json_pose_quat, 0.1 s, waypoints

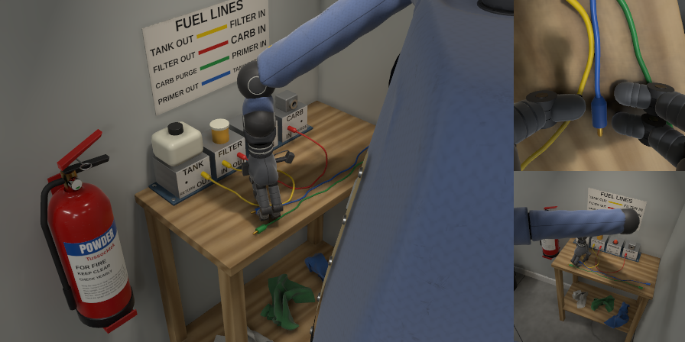R 513 -611 7, -2 0 -100, -63 78 1, 24, tips 0 -24 158, 15 22 160, -15 23 160. Base. Camera 64 424 919, 34 -75 -57, -92 -39 -4
{"arm": {"position": [0.513, -0.611, 0.007], "rotation": [0.008, 0.335, -0.942, -0.002], "gripper": 0.024, "thumb": [0.000, -0.024, 0.158], "index": [0.015, 0.022, 0.160], "middle": [-0.015, 0.023, 0.160]}, "base": [0.000, 0.000, 0.000]}

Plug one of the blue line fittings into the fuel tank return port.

{"arm": {"position": [0.513, -0.610, 0.002], "rotation": [0.006, 0.336, -0.942, -0.001], "gripper": 0.025, "index": [0.015, 0.023, 0.160]}}
